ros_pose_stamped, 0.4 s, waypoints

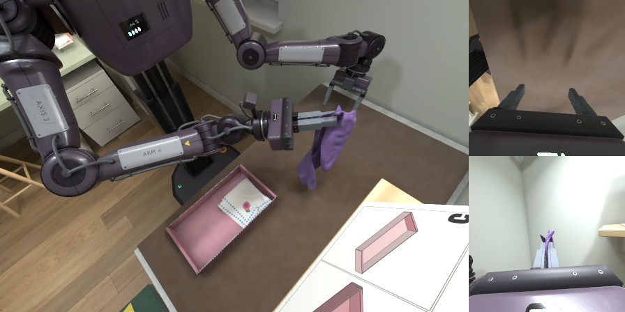R 579 112 378, 77 60 21, 61 -79 1, 4. L 479 417 104, 4 -39 -92, 99 16 -2, 90. Base. Camera 696 -196 736, -46 28 -84, 68 72 -14
right_pose: {position: {x: 0.5792, y: 0.1122, z: 0.3778}, orientation: {x: -0.596, y: -0.207, z: -0.735, w: 0.250}}
right_gripper: {position: 0.0038}
left_pose: {position: {x: 0.4792, y: 0.4174, z: 0.1037}, orientation: {x: 0.633, y: 0.748, z: -0.138, w: 0.144}}
left_gripper: {position: 0.0898}
base: {forward: 0.0000, left: 0.0000, turn_left: 0.000}

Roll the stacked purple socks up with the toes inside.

right_pose: {position: {x: 0.5709, y: 0.1003, z: 0.3812}, orientation: {x: -0.589, y: -0.237, z: -0.718, w: 0.284}}
right_gripper: {position: 0.0000}
left_pose: {position: {x: 0.4849, y: 0.4208, z: 0.1062}, orientation: {x: 0.666, y: 0.741, z: -0.072, w: 0.040}}
left_gripper: {position: 0.0896}
